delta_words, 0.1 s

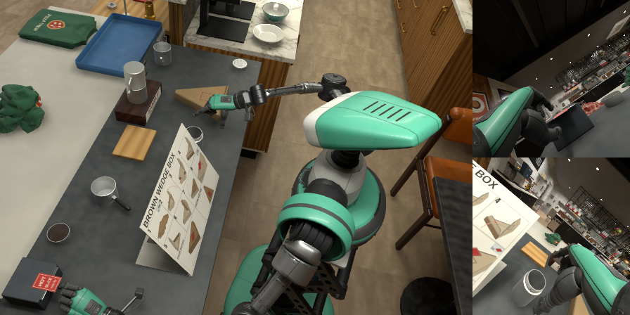R -1 1020 1014, -37 93 3, -92 -37 8, 70, tips 15 -11 123, 15 104 124, 7 43 74, -10 41 66, -21 39 60. L -377 1136 392, -81 47 35, 43 88 -19, 22, tips 15 -21 125, 15 -72 125, 6 -44 74, -10 -40 66, -22 -39 60. Base. Camera 2096, 8 77 63, 99 -10 0

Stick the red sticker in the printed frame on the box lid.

R right 0 close 1t500500500i500501500m499499499r500500500l500500500 L down 1 near 1 close 1t500500500i500500500m500500500r500500500l500500500 B500500500
